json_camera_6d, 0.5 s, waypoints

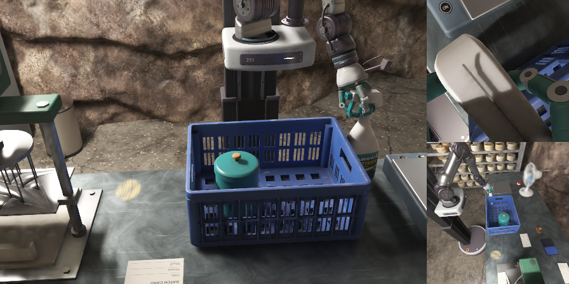R 381 -75 1074, 35 93 10, -81 35 -46, 27, tips 0 -33 122, 11 6 119, -13 7 120. Camera 1589, -4 -84 -54
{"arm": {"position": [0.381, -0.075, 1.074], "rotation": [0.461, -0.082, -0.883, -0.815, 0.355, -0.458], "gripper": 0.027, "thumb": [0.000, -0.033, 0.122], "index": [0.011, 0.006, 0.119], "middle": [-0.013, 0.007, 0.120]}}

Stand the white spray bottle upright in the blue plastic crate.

{"arm": {"position": [0.382, -0.081, 1.069], "rotation": [0.459, -0.084, -0.884, -0.815, 0.356, -0.457], "gripper": 0.010, "thumb": [0.000, -0.023, 0.120], "index": [-0.003, -0.002, 0.113], "middle": [0.003, -0.002, 0.112]}}
